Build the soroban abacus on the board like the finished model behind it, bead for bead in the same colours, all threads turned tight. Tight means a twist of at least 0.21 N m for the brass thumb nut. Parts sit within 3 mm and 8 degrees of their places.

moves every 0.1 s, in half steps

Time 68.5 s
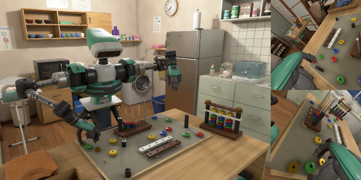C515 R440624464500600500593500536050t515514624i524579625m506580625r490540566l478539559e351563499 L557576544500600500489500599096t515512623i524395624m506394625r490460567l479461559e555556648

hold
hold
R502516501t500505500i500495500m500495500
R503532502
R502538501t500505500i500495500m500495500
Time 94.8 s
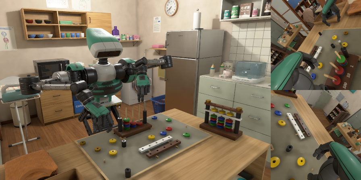C515 R462600451500600500592500460046t515516624i523577625m507577626r490541566l479539559e362557492 L508584518500600500495500600050t515486625i524421626m506421626r490459565l478460557e558546611

L584506542
L593534546500498500500
L590548544500498500500l501500501
L586560541
L582564540500498500500e490526574
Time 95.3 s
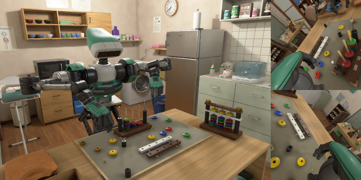C515 R463599452500600500592500460046t515516624i523577625m507577626r490541566l479539559e362557492 L529592529500600500493500600051t515486625i524421626m506421626r490459566l479460559e559554632

L580568539
L579568538500496500500
L579574538
L574574537
L557578527501498498500
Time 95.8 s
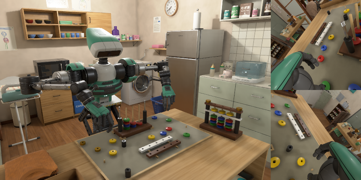C515 R463600452500600500592500460046t515516624i523577625m507577626r490541566l479539559e362556492 L549610538499600500491500600051t515486625i524421626m506421626r490459566l479460559e556560647

L536578519
L517564507
L506546502
L500522500
L500508500
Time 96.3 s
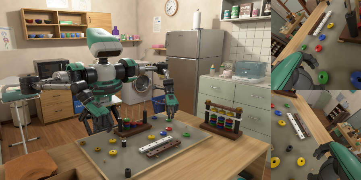C515 R463599451500600500592500460046t515516624i523577625m507577626r490541566l479539559e362556492 L554624540500600500491500600051t515486625i524421626m506421626r490459566l479460559e555563648

hold
hold
L496516502t500495500i500506500m500505500
L495532504
L495538504t500495500i500506500m500505500
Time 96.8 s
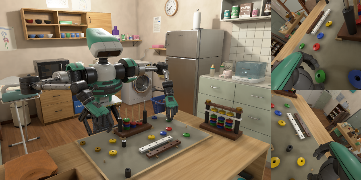C515 R462599451500600500592500460046t515516624i523577625m507577626r490541566l479539559e362556492 L553627541500600501491499600044t515483625i524425626m506424626r490459566l479460559e555563648

L499528502t500495500i500507500m500505500
L500516500t500495500i500507500m500505500
Lt500495500i500507500m500505500
Lt500498500m500505500
Lt500498499i499503499m500501499
Lt500492498i499505498m500503498r500500499l500500499
